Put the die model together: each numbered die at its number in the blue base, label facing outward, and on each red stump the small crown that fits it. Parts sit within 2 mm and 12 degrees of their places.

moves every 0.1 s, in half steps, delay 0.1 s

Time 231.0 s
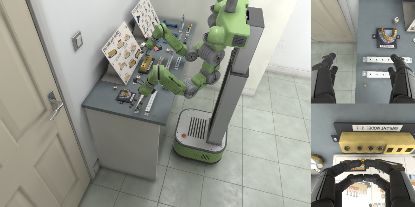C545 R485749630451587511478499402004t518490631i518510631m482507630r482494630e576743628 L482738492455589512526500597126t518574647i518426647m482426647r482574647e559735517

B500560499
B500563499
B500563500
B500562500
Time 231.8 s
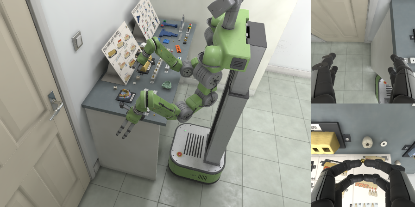C545 R472749582451587511478500403004t518490631i518510631m482507630r482494630e563743581 L469739445456589512526500597126t518574647i518426647m482426647r482574647e546735470

B500530500
B500519500
B500508499
hold
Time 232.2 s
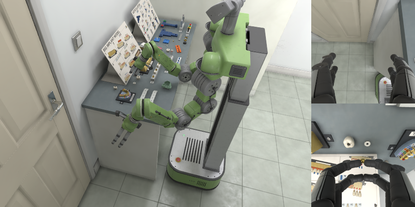C545 R469749571451587511478500403004t518490631i518510631m482507630r482494630e560743568 L466739434456589512526500597126t518574647i518426647m482426647r482574647e543735457

hold
hold
hold
hold
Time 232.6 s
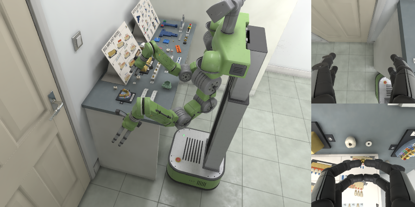C545 R469749573451587511478500403004t518490631i518510631m482507630r482494630e560743568 L466738435456589512526500597126t518574647i518426647m482426647r482574647e542735457

hold
hold
hold
R496500491
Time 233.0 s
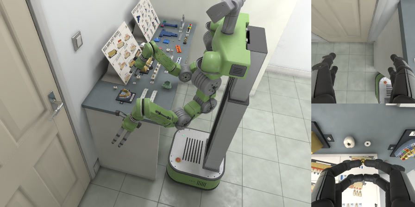C545 R469749572451587511478500403004t518490631i518510631m482507630r482494630e560743568 L466738434456589512526500597126t518574647i518426647m482426647r482574647e542735457

R488502479500502500500
R481502465500504500500
R474502458500506500500
R467504446500506500500
